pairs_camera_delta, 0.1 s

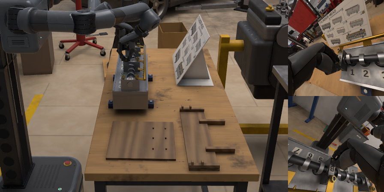R -86 -184 1882, -7 88 46, -97 -16 16, 9, tips 16 34 124, 25 60 126, 6 59 125, -13 40 67. L -89 -276 2067, 5 87 48, -84 30 -45, 9, tips 17 -34 124, 25 -60 125, 6 -59 125, -13 -40 66. Base. Camera 865, 0 -89 -45

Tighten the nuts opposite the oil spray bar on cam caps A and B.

R: position x=+0 y=+2 z=+0 rotation rx=+0.0 ry=+2.2 rz=+1.1 grip=-9 thumb thumb_x=+2 thumb_y=+10 thumb_z=-4 index index_x=+0 index_y=-5 index_z=-3 middle middle_x=+0 middle_y=-3 middle_z=-2 ring ring_x=+0 ring_y=+0 ring_z=-3 | L: position x=+0 y=+1 z=+1 rotation rx=+0.0 ry=+2.1 rz=+1.1 grip=-9 thumb thumb_x=+1 thumb_y=-14 thumb_z=-5 index index_x=-1 index_y=+8 index_z=-3 middle middle_x=+0 middle_y=+6 middle_z=-3 ring ring_x=+0 ring_y=+0 ring_z=-2 | base forward=+0 left=+0 turn_left=+0.0
